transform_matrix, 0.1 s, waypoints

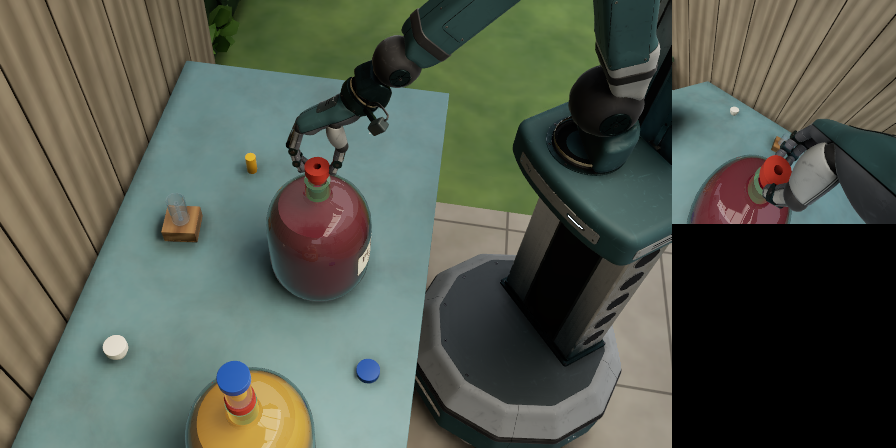R 499 -173 310, 14 17 -98, 76 -65 0, 35, tips 16 21 124, 24 72 125, 6 70 125. Base. Camera 822 515 1202, -27 -51 -81, -89 46 0
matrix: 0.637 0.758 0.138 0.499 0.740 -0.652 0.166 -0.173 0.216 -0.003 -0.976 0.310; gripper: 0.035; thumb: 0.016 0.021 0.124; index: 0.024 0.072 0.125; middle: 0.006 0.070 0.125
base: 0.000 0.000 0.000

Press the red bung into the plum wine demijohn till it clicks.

matrix: 0.637 0.756 0.153 0.499 0.736 -0.655 0.171 -0.173 0.229 0.004 -0.973 0.307; gripper: 0.020; thumb: 0.017 0.040 0.119; index: 0.023 0.062 0.123; middle: 0.006 0.061 0.123
